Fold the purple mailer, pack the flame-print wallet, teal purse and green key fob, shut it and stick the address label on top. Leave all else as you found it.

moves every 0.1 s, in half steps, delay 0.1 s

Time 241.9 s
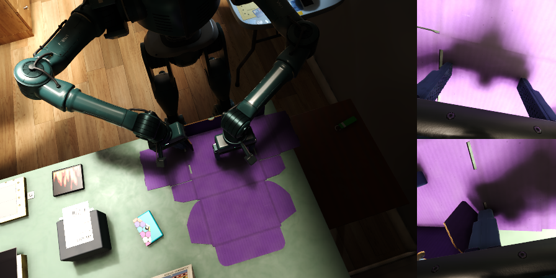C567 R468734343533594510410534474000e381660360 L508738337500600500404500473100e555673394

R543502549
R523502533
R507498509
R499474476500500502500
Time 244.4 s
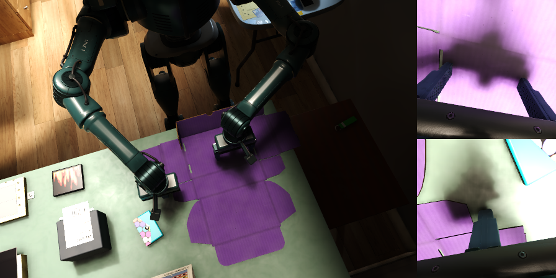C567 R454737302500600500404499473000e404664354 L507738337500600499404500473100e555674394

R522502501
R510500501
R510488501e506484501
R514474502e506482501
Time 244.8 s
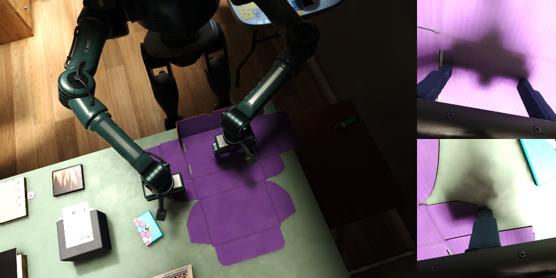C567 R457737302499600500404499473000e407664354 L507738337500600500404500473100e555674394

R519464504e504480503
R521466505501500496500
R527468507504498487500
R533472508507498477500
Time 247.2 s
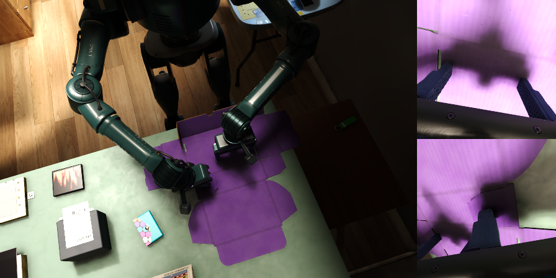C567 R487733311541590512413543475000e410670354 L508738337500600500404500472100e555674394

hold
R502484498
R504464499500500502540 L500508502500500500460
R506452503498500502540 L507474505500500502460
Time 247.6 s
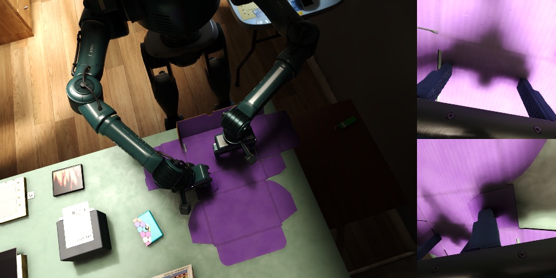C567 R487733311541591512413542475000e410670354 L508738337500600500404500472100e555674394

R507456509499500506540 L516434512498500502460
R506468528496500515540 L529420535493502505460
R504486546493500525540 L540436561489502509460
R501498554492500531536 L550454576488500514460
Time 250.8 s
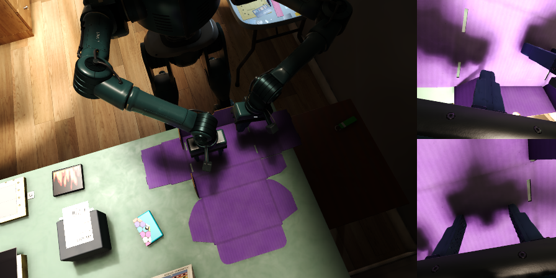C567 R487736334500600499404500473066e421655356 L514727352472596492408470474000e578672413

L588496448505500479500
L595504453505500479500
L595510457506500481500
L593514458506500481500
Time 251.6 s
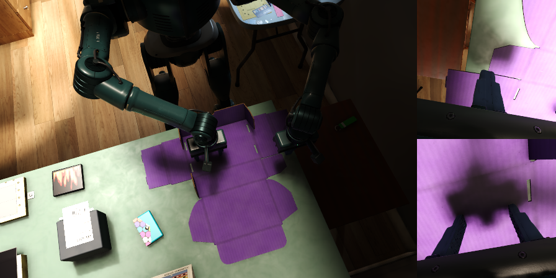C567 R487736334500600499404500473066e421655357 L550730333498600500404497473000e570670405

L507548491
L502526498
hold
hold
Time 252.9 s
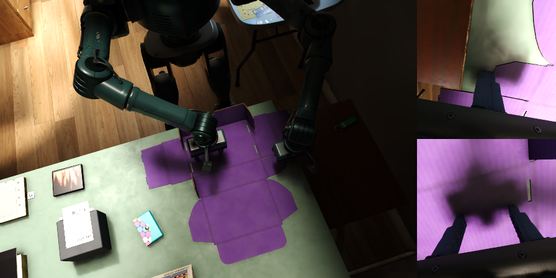C567 R487736334500600499404500473066e421655357 L550739330501600500404501473000e567674402

L487472496
L483464494
L479466493499500504500
L473470491498500512500
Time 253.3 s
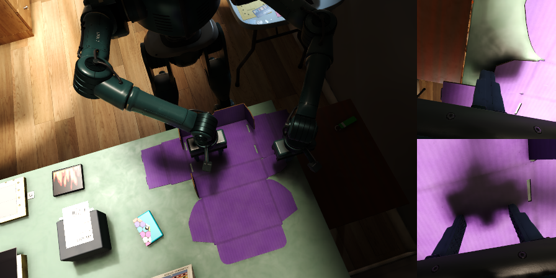C567 R487736334500600499404500473066e421655357 L549733330501600500404501472000e567672402

L468474490495502523500
L466486490492502531500
L464496491491502536500
L464504489491502538500
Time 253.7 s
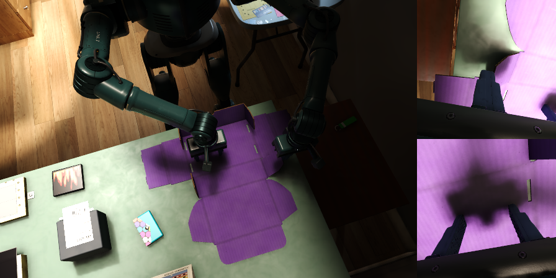C567 R487736334500600499404500473066e421655356 L544727329485599495405485473000e568671403

L470502488491500536500
L472500489491500536500
L466498490491500536500
L458500485492500531500
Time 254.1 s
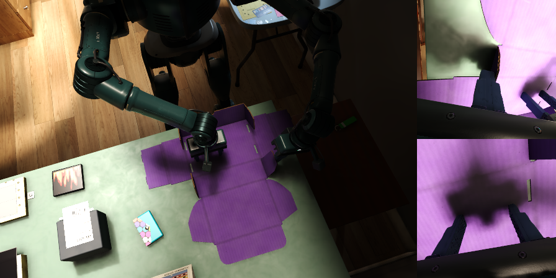C567 R487736334500600499404500473066e420655357 L537727327460591489412459475000e571677406

L449506482493500523500
L441518481497500508500
L441530481501500494500
L450540484506500483500
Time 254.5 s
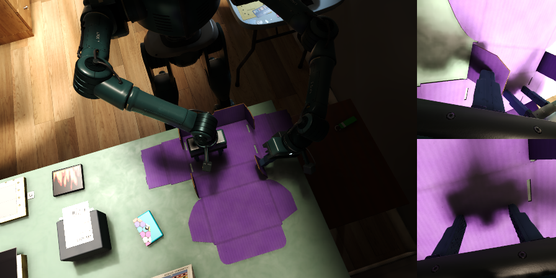C567 R487736334500600499404500473066e421655357 L526729324450585486418448477000e570681406

L466540488506500481500
L483528492504500487500
L495508495
L499482496e500482500
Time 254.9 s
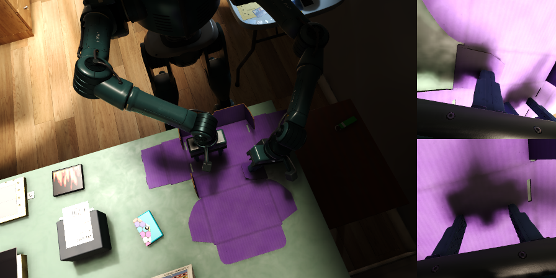C567 R487736334500600499404500473066e421655357 L520736322459590489413457476000e563682400

L496458497500500500540
L496446499500500500540
R502516500502500500534 L498442500500498500540
R517492506 L506436503504494503540
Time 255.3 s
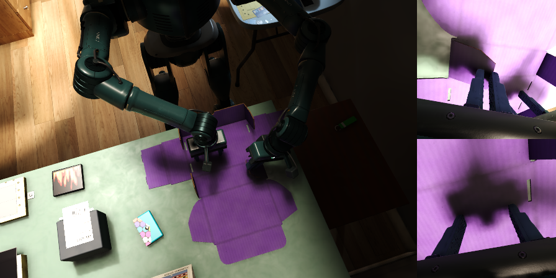C567 R487736334500600499404500473066e421655357 L519726322459591488413458475014e563677400

R536472511 L513436508509490507540
R550476516 L513454510516484512532
R553502517 L511474509520476518540
R534532512 L509492505529468522540
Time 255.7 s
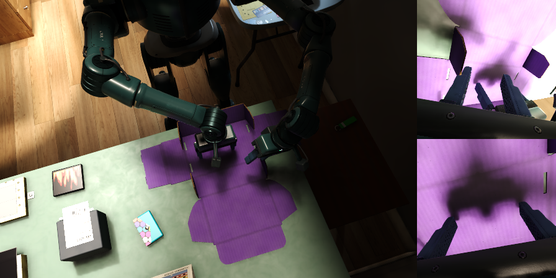C567 R495733337500600500404500473100e425654358 L522715324454589492419455464050e565672401

R512538502 L512498502536460528540
R500526500 L511498505538456531540
L511498505538454531538
L512504500540454531500
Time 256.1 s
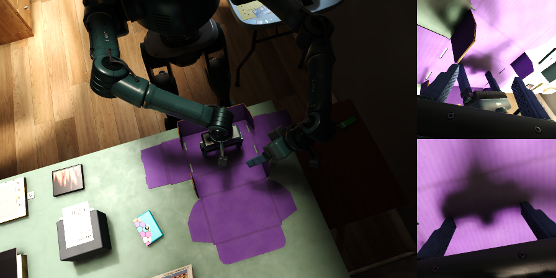C567 R498736338500600500404500473100e430657358 L524713325439579497444454431086e564674400

R498522500 L512504500541456533500
L510504501539456533500
L510504501538454531500
L510508501540454531500
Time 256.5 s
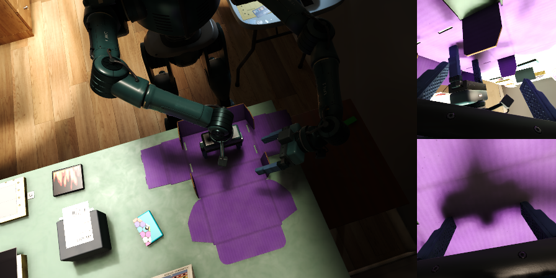C567 R498736338500600500404500473100e430657358 L526714326423564494481469407110e567680403

L512508498538456531500
L510508499534462528500
L506512499529466522500e526518527
L502526498522474517500e519516526
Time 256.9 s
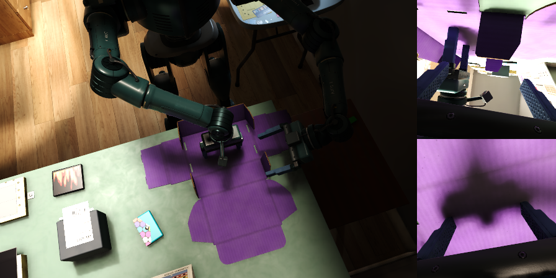C567 R498736338500600500404500473100e430657358 L528715326414549484515495401110e572686408

L497544496516480514500
L491572493509488509500
L487588492504496503500
L489580493
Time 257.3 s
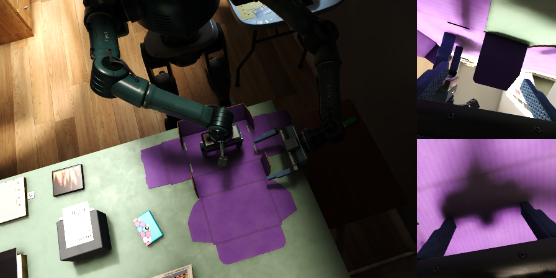C567 R498736338500600500404500473100e430657358 L526726326413544478527507404110e574691412

L496558497
L500532498
hold
L502514500
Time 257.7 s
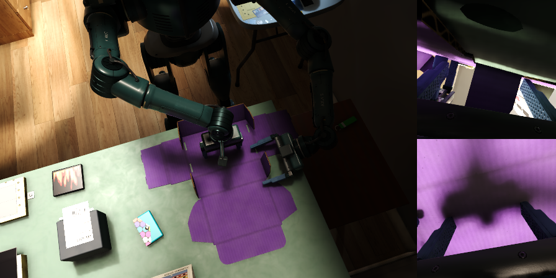C567 R498736338500600499404500473100e430657358 L525735325412543478527506404110e571697410

hold
L502510502
L500500514504500499500
L495488527504500503500
L493470523502498516500
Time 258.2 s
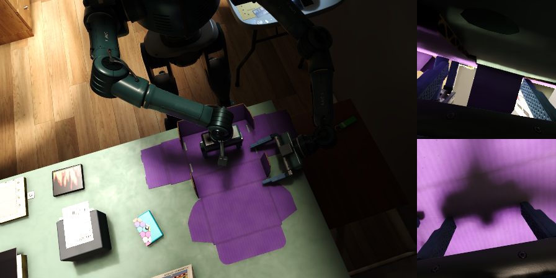C567 R498736338500600500404500473100e430657358 L525735326413543478527506404110e572697412

L496458515500498528500
L494458519500500532500
L495456521500500530500
L493456523502498528500
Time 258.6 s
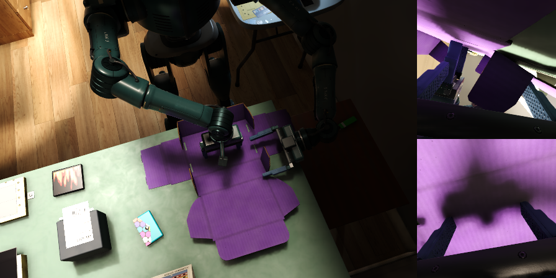C567 R498736338500600500404500473100e430657358 L524728330407529476528510404110e576699417

L491458525506498528500
L492464529509498523500
L491468536510500517500
L487476540509502511500e525490535
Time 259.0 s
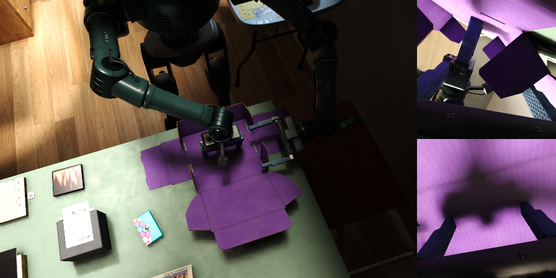C567 R498736338500600500404500473100e430657358 L523719335404512474528518406110e579701423

L485484542509502505500
L486496544506502497500
L488506544501504492500
L487518542496504484500
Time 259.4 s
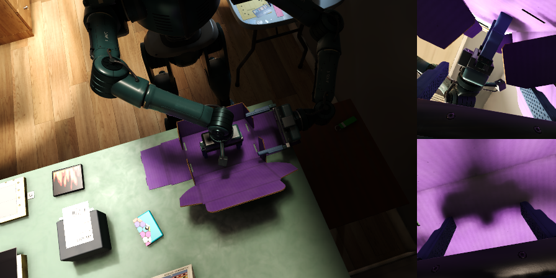C567 R498736338500600500404500473100e430657358 L520715344404510474527524407110e585699431

L487526538493504477500
L490530534492506471500
L495530525492506471500
L498522514493502481500
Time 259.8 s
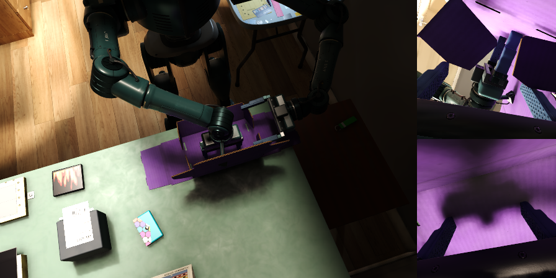C567 R498736338500600500404500473100e430657358 L517718352406523476528514405110e588696437

L501512504499500492485
L503506494
L504506483502500500475
L504508481500500500500
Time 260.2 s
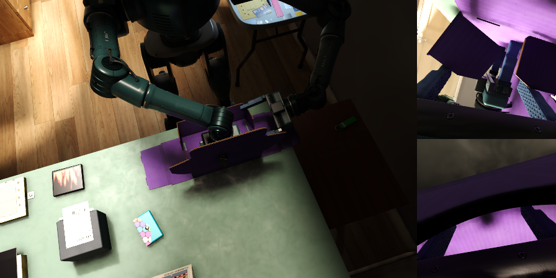C567 R498736338500600500404500473100e430657358 L517720354408531476528508404097e589695438

L504510483498500500479
L504512485498500500500
L504514487496500499480
L504516487
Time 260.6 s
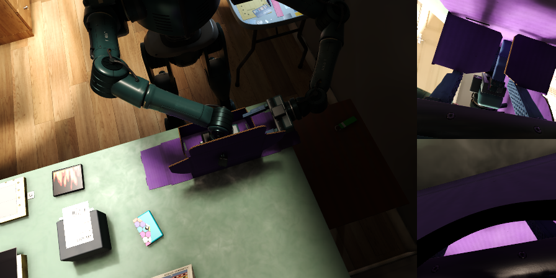C567 R498736338500600500404500473100e430657358 L518721351408530476527506404067e588696436

L503514490498500498500
hold
L503512494
L503512494502500500500
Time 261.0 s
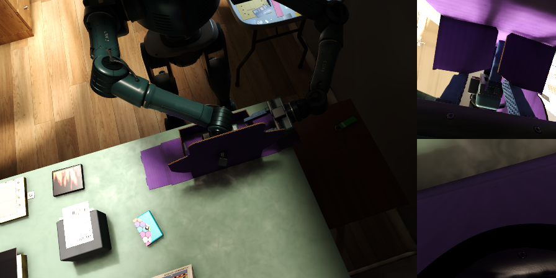C567 R498736338500600499404500473100e430657358 L518722350408531475527503404052e588696435

hold
R498514498502500502460 L503512496502500500505
R498476498502500502460 L502516498
R498432498500500500460e491458507 L500520500
R500398498500500498460e488438514 L500520502
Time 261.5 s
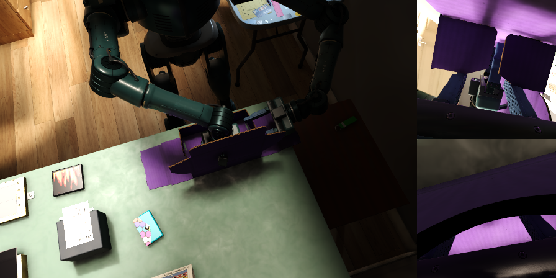C567 R497732338500600500404500473085e430657358 L518722350408530475527502404056e588696435

R494396497500500500460e484444514
R468416490502500502460
R437442480502500500460
R412472473500500500460
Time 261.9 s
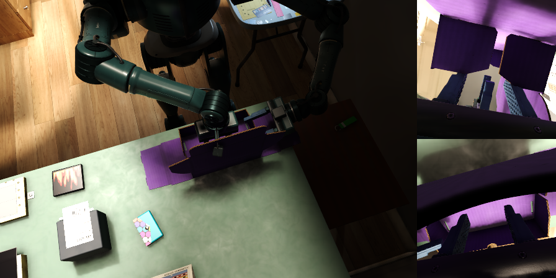C567 R493713337500600500404500472049e425645360 L518722350408530475527502404056e588697435

R399492471500500500460
R399502469500500502464e413494501
R397504467e416496507
R397506469e416502509
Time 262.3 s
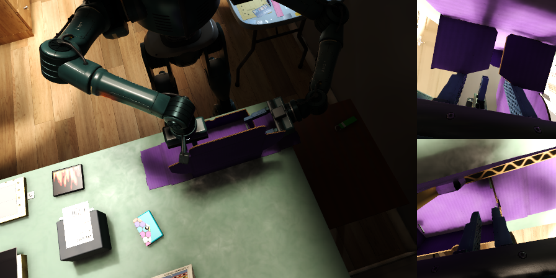C567 R472710331500600499404500473013e406642360 L518722350408530475527502404056e588696436

R397514471e419510511
R401524470e425516512
R403534470e431522511
R406542472e437524512
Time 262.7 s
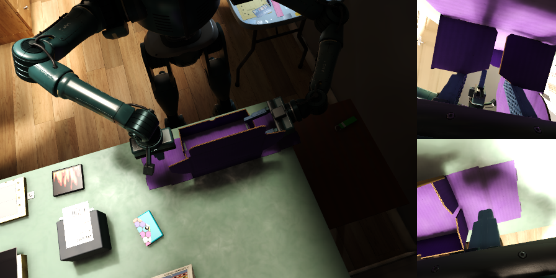C567 R450714325500600499404500473000e389644362 L518722350408530475527502404056e588697436

R410552473
R433570481e458544503
R458580487e473554495
R481556492
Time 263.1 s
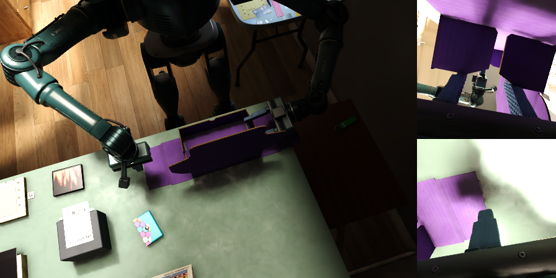C567 R434726321500600500404500473000e377651364 L518722350408530475527502404056e588696436

hold
R502502498500500500500
hold
R502504498
R503518496
